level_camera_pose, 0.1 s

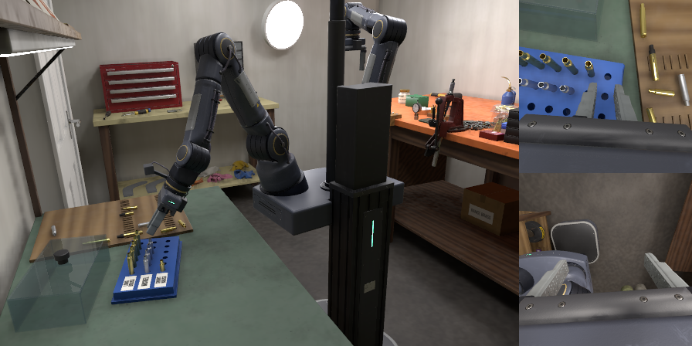R 378 139 1770, 0 100 0, 88 0 48, 110. L -307 475 1002, -55 82 -12, -21 1 98, 24. Base. Camera 547, -1 31 95, 100 4 0
R595535692500600500588500548110 L423619501445582488479501598024 B500500500

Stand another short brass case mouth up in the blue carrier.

L428617510443582509515500599024
